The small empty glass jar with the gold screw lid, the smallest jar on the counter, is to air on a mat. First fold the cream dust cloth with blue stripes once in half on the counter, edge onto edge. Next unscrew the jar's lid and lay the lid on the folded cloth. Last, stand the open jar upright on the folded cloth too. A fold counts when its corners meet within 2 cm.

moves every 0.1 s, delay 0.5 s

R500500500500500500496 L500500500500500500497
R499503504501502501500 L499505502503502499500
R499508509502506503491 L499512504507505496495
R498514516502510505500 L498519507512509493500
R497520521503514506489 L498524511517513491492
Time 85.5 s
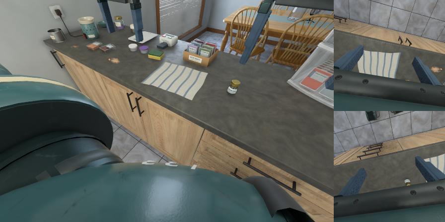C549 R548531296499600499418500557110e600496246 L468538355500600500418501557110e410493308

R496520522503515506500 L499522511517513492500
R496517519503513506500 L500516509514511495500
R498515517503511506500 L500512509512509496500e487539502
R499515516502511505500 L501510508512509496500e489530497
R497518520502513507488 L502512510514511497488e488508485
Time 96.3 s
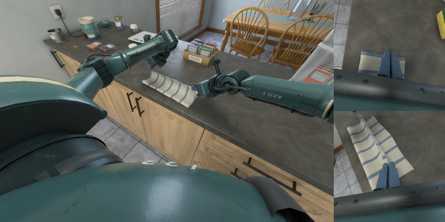C549 R531598368459564565585501552002e588537270 L479597410456580541567500574002e443560340

R506511507501501500514 L506511507501499501514
R503506504500501500500 L503506504
R501502502 L501502501500500500500
hold
R501500501501500500504 L501499501500500500504
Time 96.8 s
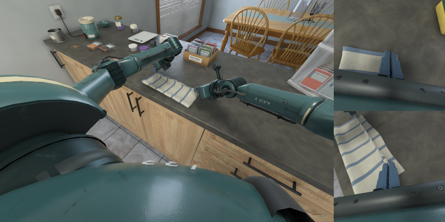C549 R536606374462562568588501548002e585546271 L484606416455579541567500575002e453562340

R504499505 L504500505500500500500
R508500509 L508500509
R509500511 L509500511
R508500511 L509500511
R504500507
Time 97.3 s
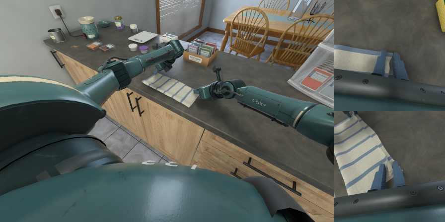C549 R537608376462562569588501547020e584550272 L485608417454579541566500575020e458562340

R502500502500500500503 L501500502500500500503
hold
hold
L501500500
hold
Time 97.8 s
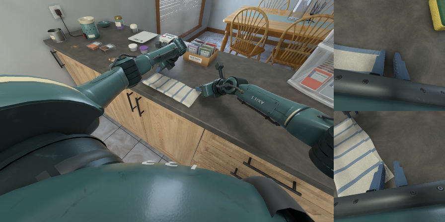C549 R541608380462562569588501548020e580554272 L489608422454579541566500575020e467560341

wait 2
R502494498 L500492499500500500503
R504487494 L501482497499502500508
R511482488 L505473492493508500500
R517482481501500501500 L508467487486515501507
R525484475505501503500 L514464478481522501500
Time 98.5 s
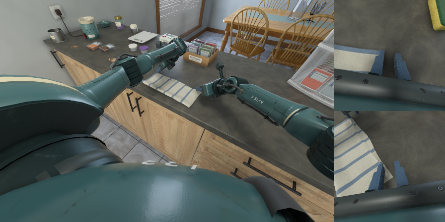C549 R541608381462562569588501548023e580555272 L489608422454579541566500575023e468559341

R530487471508501504512 L518464470478527500508
R533490471511502505500e541491467 L522467464478530498500e487486503
R533493473513503507526e534491469 L524472461479532497508e491488503
R533497476513504507500e524484476 L526476458480533497500e493488502
R534498480512505506522e518488480 L529479456481533495506e493484502
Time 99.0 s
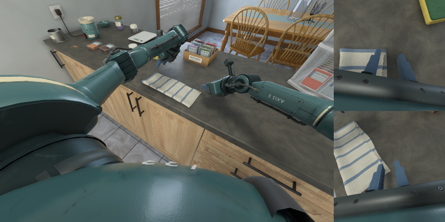C549 R547600374462560570588501547023e590548269 L492595418459584536577510563038e464556342

R535500485512505505500e517505479 L530483456483533494500e492478502
R537503490511505504513 L531486457485533493500e494478502
R534506500508504503500 L529490460487530492500e495482501
R527506511506503502500 L526493466489525492500e498485501
R517506515504501501500 L520497476493516494500e500488500
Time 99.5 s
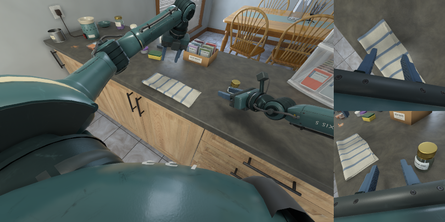C549 R564596361461541583591501542050e610540253 L503580399478595521597521508054e458549344

R510504513 L515499484497508497500e502490500
R504502508 L508500492
hold
L501501500499500500500
hold
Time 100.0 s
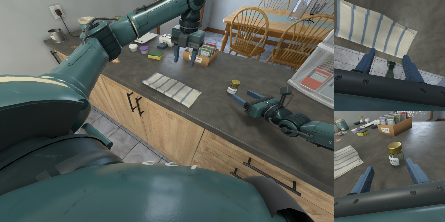C549 R583599360466522591594501535071e615545247 L520573376498600502585503447060e455539344

R501500500 L500500500
hold
hold
hold
R499502507
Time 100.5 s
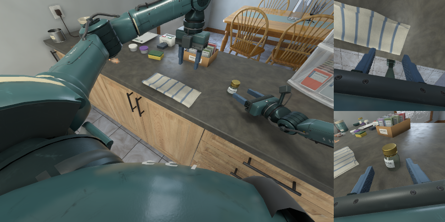C549 R585599362466521592594500535071e612545251 L523573373499600500582501443060e455536344

R497504514
R495506520
R495507523500501500492
R494506523
R493505522500500500488e479514515
R494504518
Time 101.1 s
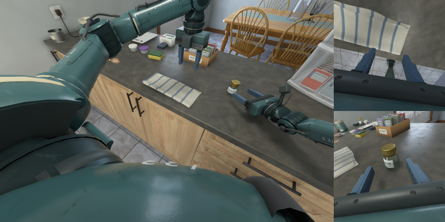C549 R585600364466521592594501535071e611545252 L523573373499600500582501443060e455536344

R496503514
R497501508
hold
hold
R501500500500500500462
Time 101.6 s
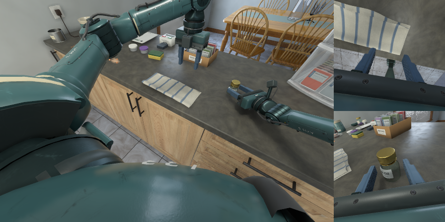C549 R582603375466521592594500535058e600551262 L523573373499600500582501443060e455536344

hold
hold
hold
hold
hold
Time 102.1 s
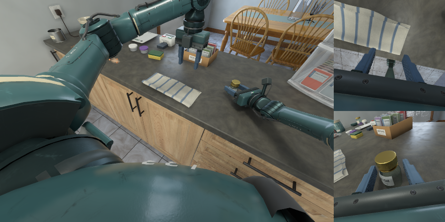C549 R580604379466521592594501534058e595553265 L523572373499600500582501443060e455536344

R497492500
R493484499
R482479499500499500500
R469479499500496500500
R456482500500495500500
R447488500500494500500
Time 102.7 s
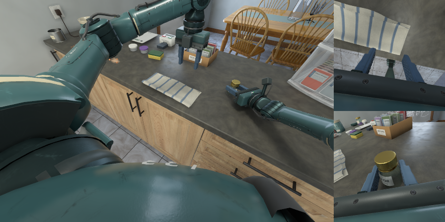C549 R580604379466521592594501535043e595553265 L523572373499600500582501443060e455536344

R442493499500493500500
R441496498500493501500
R441499498500493501500
R444501499500493500500
R449502499500494500500
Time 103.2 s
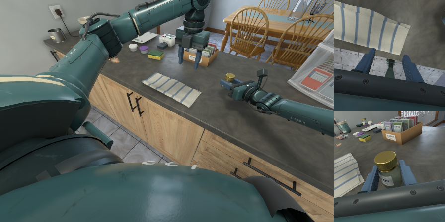C549 R567594379462521590592501538043e598547264 L523572373499600500582501443060e455536344

R458501499500495500500
R469501499e487513504
R479501499500498500500e492515500
R490501499e496510500
Re499503500
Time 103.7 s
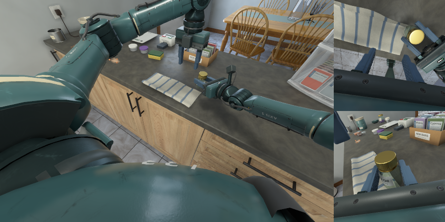C549 R535592378451521584586501550043e590551268 L523572373499600500582501443060e455536344

R500500500e500500500
Re500499500
Re500500500
Re500500500
Re500500500
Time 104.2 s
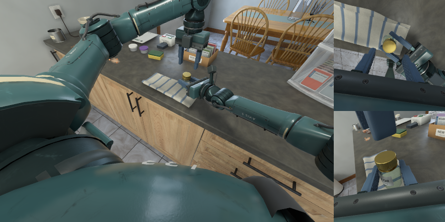C549 R520593377446521581583501555043e583557270 L523572373499600500582501443060e455536344

R500500500 L500501500500500500497
L500509500
L500518501500500500496
L500522501
L499522501500500500497
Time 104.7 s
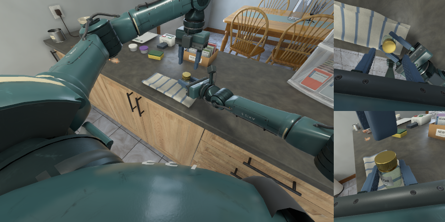C549 R520593377446521581583501555043e583557270 L523572373499600500582501443060e455536344

L499520501
L500516500
L500508500
L500502500
L500500500
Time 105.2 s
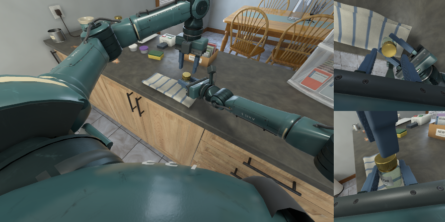C549 R520593377446521581583501555043e583557270 L523579373499600500582501443053e455539344

L500500500500500500470
hold
hold
hold
hold
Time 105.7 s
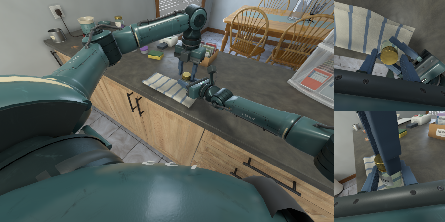C549 R520593377446521581583501555043e583557270 L522586374499600500582500443050e454542344

hold
L500500500500494500500
L500500500500488500500
L500500501501478500500
L500500501501468500500
L500500501501458500500
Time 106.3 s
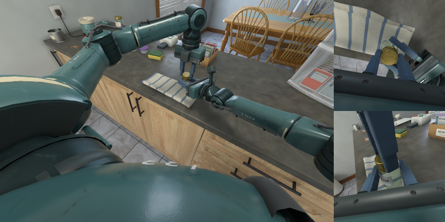C549 R520593377446521581583501555043e583557270 L522586374499600500582500443036e454542344

L500500501501450500500e499499500
L500500501500447500500
L500499500500447500500
L500500500501447500500
L500500500500448500500
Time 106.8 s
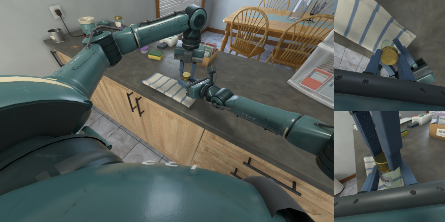C549 R520593377445522581583501556043e583556271 L522586373500600500595500470036e454543344

L500500500500448500500e499498500
L500499500500448500500
L500499500500448500500
L500500500500447500500
L500500500500447500500
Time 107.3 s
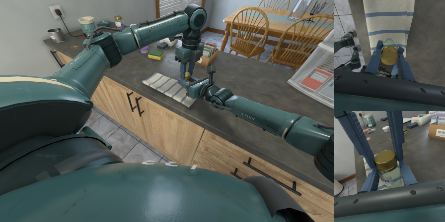C549 R520593377446521581583501555043e583557270 L522585374500600500572500570036e454544344

L500500500500448501500
L500500500500448501500
L500500500501448500500e499500500
L500499500501447500500
L500499500500447500500
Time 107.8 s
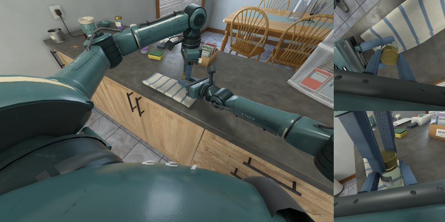C549 R520593377446521581583501555043e583557270 L522585374500600500481500598036e454544344

L500500500500448500500
L500500500500448500500e500501500
L500499500500448500500
L500499500500447500500
L500499500500447500500
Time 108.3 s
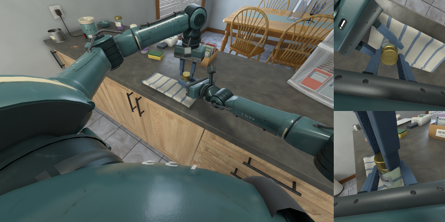C549 R520593377446521581583501555043e583557270 L523585374500600500407500538036e455545344

L500499500500447500500
L500499500500448501500e501499500
L500498500500450501500
L500498500501458500500
L500499500501470500500
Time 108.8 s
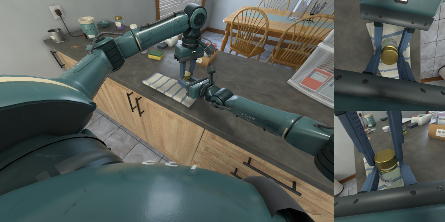C549 R520593377446521581583501555043e583557270 L523585374500600500418500443036e455547344

L499499500500484500500
hold
L500500500
hold
L500499500
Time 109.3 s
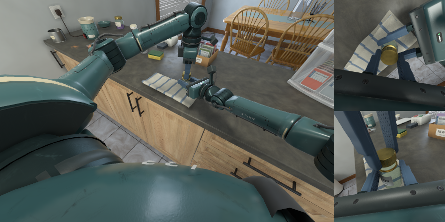C549 R520593377446521581583501555043e583557270 L523584374500600500492500400036e456548344

L500492500
L498485501500501500500
L489485509500504500500
L478491518500507500500
L470499524500509500500
L467508526500511500500
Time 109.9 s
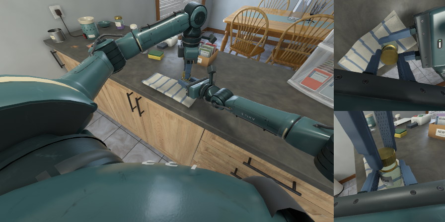C549 R520593377446521581583501555043e583557270 L522584374500600500501500400036e456548344

L473523522500509500500
L481536516500506500500e486510497
L490543509e490512497
L496542503
L498537501
